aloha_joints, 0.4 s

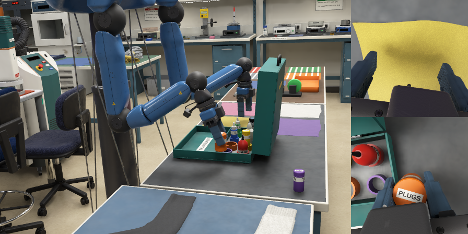R joints -18 -6 127 -3 -100 6, 439 -108 106, 37 7 -93, 19 -98 0, 43. L joints 39 -2 117 0 -115 -39, 334 424 57, 0 0 -100, 0 -100 0, 94. Torso joints 698. Base. Camera 975 -1358 586, -48 83 -28, 87 48 -6
[0.686, -0.032, 2.046, 0.000, -2.009, -0.684, 1.00, -0.320, -0.097, 2.222, -0.050, -1.741, 0.113, 0.46, 0.698, 0.000, 0.000, 0.000]

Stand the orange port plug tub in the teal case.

[0.686, -0.033, 2.047, 0.001, -2.009, -0.685, 1.00, -0.612, -0.048, 2.163, -0.143, -1.755, 0.331, 0.40, 0.698, 0.000, 0.000, 0.000]
